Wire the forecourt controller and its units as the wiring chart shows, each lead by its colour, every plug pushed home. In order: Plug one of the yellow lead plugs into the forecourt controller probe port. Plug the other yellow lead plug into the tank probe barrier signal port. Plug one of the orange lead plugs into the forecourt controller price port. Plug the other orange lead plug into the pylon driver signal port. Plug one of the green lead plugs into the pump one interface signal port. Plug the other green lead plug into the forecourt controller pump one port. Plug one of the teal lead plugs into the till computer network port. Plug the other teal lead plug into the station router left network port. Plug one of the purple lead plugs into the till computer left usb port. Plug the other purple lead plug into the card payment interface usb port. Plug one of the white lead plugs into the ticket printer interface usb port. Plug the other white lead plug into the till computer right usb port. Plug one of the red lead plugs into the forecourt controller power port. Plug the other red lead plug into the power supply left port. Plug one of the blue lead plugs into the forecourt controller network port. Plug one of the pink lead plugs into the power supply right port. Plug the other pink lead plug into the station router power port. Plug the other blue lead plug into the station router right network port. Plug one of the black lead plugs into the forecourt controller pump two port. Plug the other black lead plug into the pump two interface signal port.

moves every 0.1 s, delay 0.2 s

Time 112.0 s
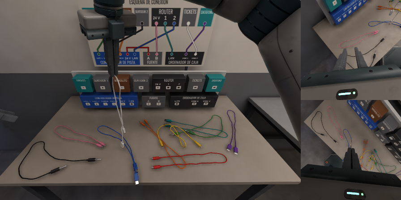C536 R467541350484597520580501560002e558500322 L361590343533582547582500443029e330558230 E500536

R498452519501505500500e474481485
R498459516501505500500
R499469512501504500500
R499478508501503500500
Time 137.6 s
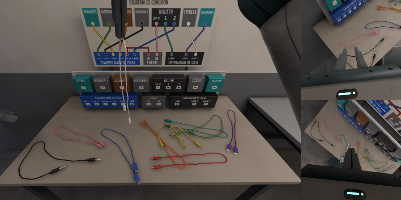C536 R475520364486597522584500554002e553493317 L361591343533582547582500443029e330558229 E500536

R554505522500496500500
R554507521
R551509520500497500500
R545514517e534513503
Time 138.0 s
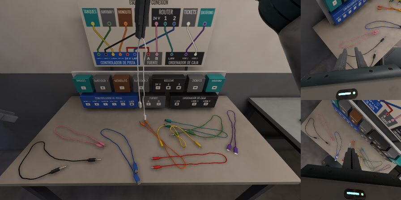C536 R492522371485597521582500557002e565496319 L361591343533582547582500443029e330558229 E500536

R539518515500498500500e532514502
R533523513500498500500
R528526511500498500500
R523530508
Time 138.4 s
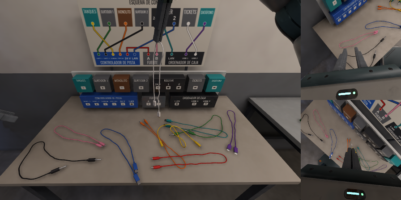C536 R506526377484597521580500560002e577500320 L361591343533582547582500443029e330558229 E500536

R513532502500499500500
R486532483
R458531464e492506506
R442531452e481501506
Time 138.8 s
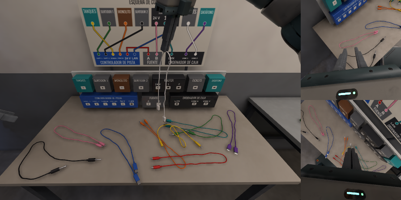C536 R512536379484597521579500561002e586507322 L361591343533582547582500443029e330558229 E500536

R441532451e476499506
R447534455
R450537458
R452539460
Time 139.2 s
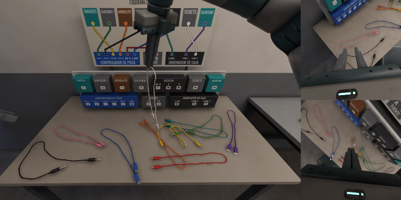C536 R492548364485597521579499561002e580508324 L361591343533582547582500443029e330558230 E500536

R452541460
R453543461
R455545462
R456548463e462512508
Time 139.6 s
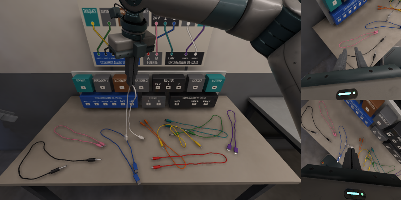C536 R478560352484597521579500561002e573510327 L361591343533582547582500443029e330558230 E500536

R457549464
R459551465
R460552466
R462554468
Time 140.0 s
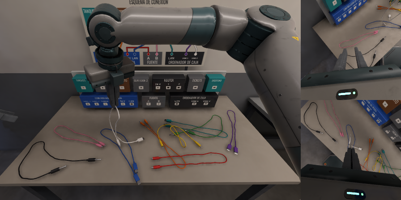C536 R461578339484597521579500561002e556516330 L361590343533582547582500443029e330558230 E500536

R463555468
R465558470e456527503
R466559471e456528501
R469561473e458531500
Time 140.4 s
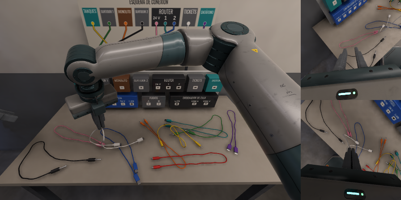C536 R448597329484597521579500561002e541524332 L361590343533582547582500443029e330558230 E500536

R471563475e459535499
R475566478e461539498
R478566481e467541498
R484562485e474539498
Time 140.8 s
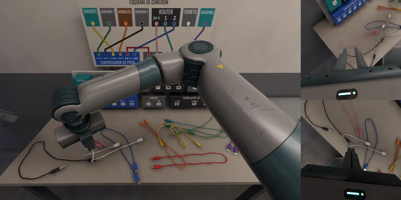C536 R437618321484597520579500561002e527535332 L361591343533582547582500443029e331558230 E500536

R489553489
R494541494
R497530496
R499520498
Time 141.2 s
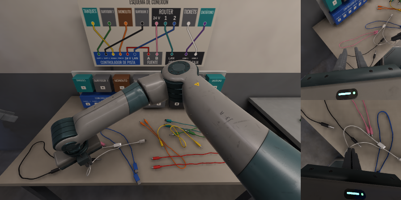C536 R432637317484597520579500561002e519547331 L361591343533582547582500443029e331558230 E500536

R500515498500500500528
R500510499
R501507499
hold
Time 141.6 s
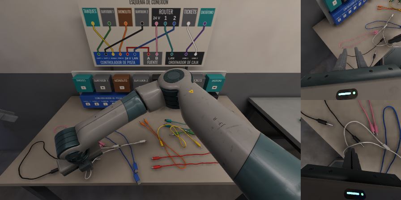C536 R432644317484597520579500561002e518551331 L361590343533582547582500443029e331558230 E500536

hold
hold
hold
hold
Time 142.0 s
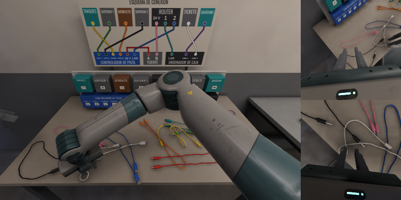C536 R432644317484597520579500561030e518552331 L361591343533582547582500443029e331558230 E500536

hold
R501488498
R502475497
R504458496e505471499
R505450495e506465498
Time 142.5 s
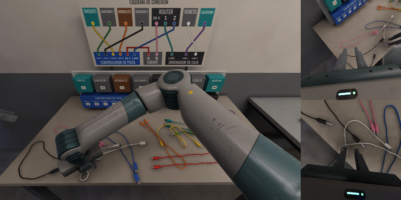C536 R432643317484597520579500561030e518552331 L361591343533582547582500443029e331558230 E500536

R505450495
R505457495
R504472496
R502486497
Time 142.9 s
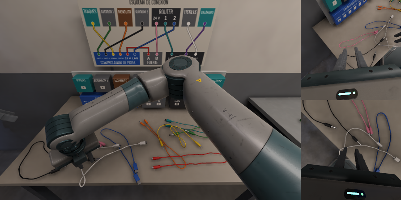C536 R433627315484597521579500561030e520541331 L361591343533582547582500443029e331558230 E500536

hold
hold
hold
R507491502 L514501499500501500500
R516482505 L528503500
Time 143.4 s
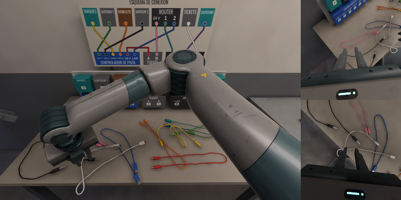C536 R434622315484597520579500561030e521537331 L361591343533582547582500443029e331558230 E500536

R533476514501500501500 L549506501500505500500
R550476522 L565507502500509500500
R563478529502500501500e570483512 L577509502500513500500
R571481531502500501500e578485509 L582510503500516500500
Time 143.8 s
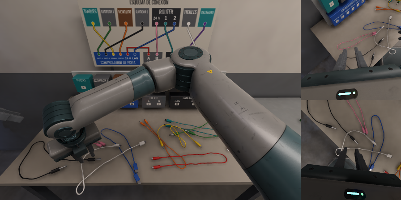C536 R438618316484597521579500561030e527534332 L368592343534582547581500442029e331558231 E500536

R575484529503500502500e584487505 L585510502500519500500
R577486528503501502500e586491500 L585510502500521500500
R579488526503501502500e589495495 L585511501500522499500e508489554
R579489524503501502500e590498489 L585511502500523499500
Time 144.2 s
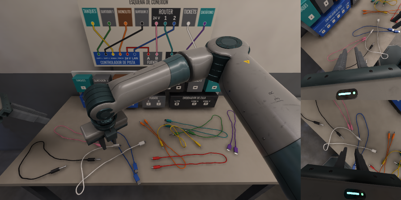C536 R463610328481595524579500561030e559528335 L398595344542582539568500427029e331556246 E500536

R580490522503501502500e591500482 L584510502500524499500
R580490521503501502500 L583510502500525500500
R581490520503501502500 L582511501500526500500
R581490518504501502500 L582511501501526500500
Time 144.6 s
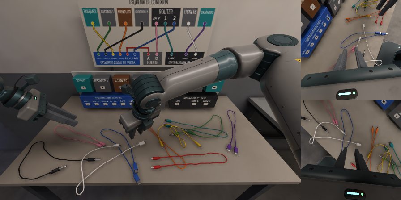C536 R489606336479594527580501560030e590528330 L426599345551582526546500411029e336552267 E500536

R581490517504501502500e587509454 L581510502501526499500e539496573
R581491515504501502500e584511447 L581511502500526499500e545497573
R581491514504501502500e581514440 L580511502500527499500e550499573
R582492512504501502500e575518435 L579512502500527500500e558504571
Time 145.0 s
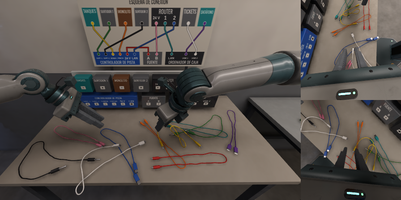C536 R516603342476592532580500560030e620532315 L453603345556582510517500401029e348550292 E500536

R582491511504501502500e569520430 L579512502501527500500e562507568
R582491510504501502500e562522427 L579511502501526500500e568508564
R582491509504501503500e553522426 L579512501501526499500e575510557
R582492507504501503500 L578512502500525499500e579511553
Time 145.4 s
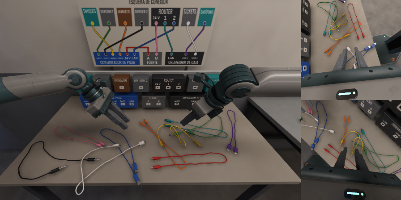C536 R543600346473590536581500559030e644538292 L479607346556582491486500401029e369552315 E500536

R582492505504501502500 L578514502500525499500e583513547
R582491504504501502500 L578513502500524500500
R582491502504501502500 L578514501501523500500
R582491500504501502500 L578515502501522500500e594516527
